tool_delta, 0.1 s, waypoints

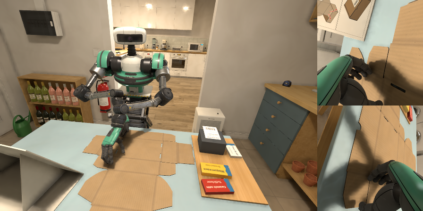R -214 515 718, -37 91 -21, 81 20 -55, 52, tips 15 16 124, 20 80 125, 4 86 125, -12 87 122, -28 88 109. L -180 518 522, 34 92 -18, 65 -10 75, 61, tips 15 -9 125, 20 -84 126, 4 -86 125, -12 -86 122, -27 -88 109. Base. Camera 1341, 2 43 90, 100 -4 0

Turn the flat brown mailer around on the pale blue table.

R505501514500501498510t500492500i501505500m500500500r500501500l500500500 L505500513500500501501t500500500i501499500m500500500r500500500 B500499500
